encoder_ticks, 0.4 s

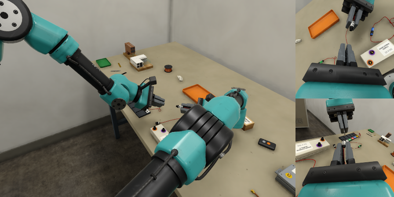R joints 10 73 39 61 104 35, 752 -171 95, -24 97 -1, 84 21 50, 9. L joints -20 52 105 -33 -24 151, 720 -77 111, 55 -66 -51, -83 -37 -41, 4. Camera 165 -393 600, 67 46 -59, 54 -84 -4
2164,2875,2490,2745,3230,2451,9,1822,2643,3242,1668,1772,3761,4

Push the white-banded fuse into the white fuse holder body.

2164,2875,2490,2746,3230,2451,0,1807,2660,3211,1535,1775,3785,0
